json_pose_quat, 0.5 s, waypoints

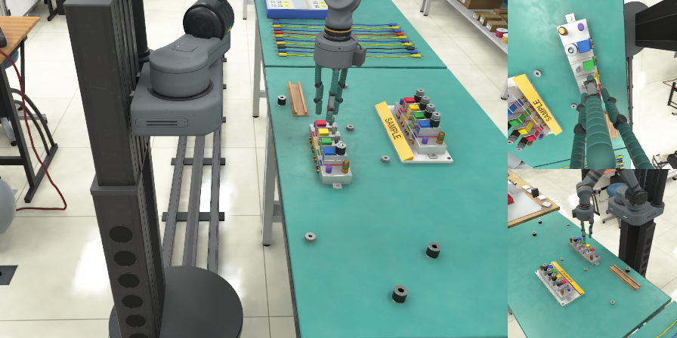R 427 48 131, 0 -1 -100, -88 -48 0, 34. Base. Camera 165 -1079 759, 5 81 -58, 100 -5 3
{"arm": {"position": [0.427, 0.048, 0.131], "rotation": [0.001, 0.860, -0.511, 0.003], "gripper": 0.034}, "base": [0.000, 0.000, 0.000]}

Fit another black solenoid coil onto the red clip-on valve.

{"arm": {"position": [0.373, 0.227, 0.098], "rotation": [0.000, 0.934, -0.356, 0.001]}}
